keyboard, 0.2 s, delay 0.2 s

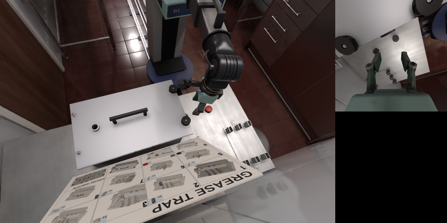R 148 587 299, -13 99 0, 8 1 100, 52. Camera 767, 5 91 42, 100 -6 0

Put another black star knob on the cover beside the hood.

> a5 f34 w8 q7 j1
